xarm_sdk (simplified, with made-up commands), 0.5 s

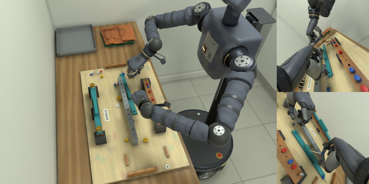R 501 -79 139, 22 -11 -97, 89 42 16, 1, tips 18 35 106, 19 56 107, 7 45 63, -10 43 56, -22 42 51. L 499 90 109, 2 -36 -93, -1 93 -36, 9, tips 17 -30 107, 18 -64 108, 6 -43 74, -10 -40 66, -21 -40 59. Base. Camera 721 911 1143, -16 -65 -75, -97 23 1
right.set_servo_cartesian([500.9, -79.1, 139.3, 170.9, 10.9, 113.4])
right.set_gripper_position(8)
right.move_thumb(17.9, 34.7, 105.6)
right.move_index(18.9, 56.4, 107.4)
right.move_middle(6.7, 44.7, 62.9)
right.move_ring(-10.3, 42.7, 56.2)
right.move_little(-22.2, 42.2, 51.0)
left.set_servo_cartesian([498.6, 90.3, 109.1, -158.9, 1.0, -178.9])
left.set_gripper_position(80)
left.move_thumb(17.5, -29.8, 106.8)
left.move_index(17.6, -64.2, 107.9)
left.move_middle(6.1, -43.4, 73.9)
left.move_ring(-9.7, -40.4, 66.0)
left.move_little(-21.5, -39.5, 59.4)
base.move(0.0, 0.0, 0.0)

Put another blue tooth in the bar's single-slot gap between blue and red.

right.set_servo_cartesian([466.2, -19.6, 173.7, 172.4, 39.9, 126.5])
right.set_gripper_position(0)
right.move_thumb(18.9, 40.2, 103.6)
right.move_index(19.6, 51.3, 104.8)
right.move_middle(6.8, 44.8, 62.8)
right.move_ring(-10.6, 42.1, 55.9)
right.move_little(-21.9, 42.3, 51.0)
left.set_servo_cartesian([498.3, 90.5, 109.3, -158.8, 1.0, -178.9])
left.set_gripper_position(78)
left.move_thumb(17.4, -29.9, 106.8)
left.move_index(17.6, -63.9, 107.8)
left.move_middle(5.8, -43.5, 74.0)
left.move_ring(-9.7, -40.3, 65.9)
left.move_little(-21.3, -39.6, 59.5)
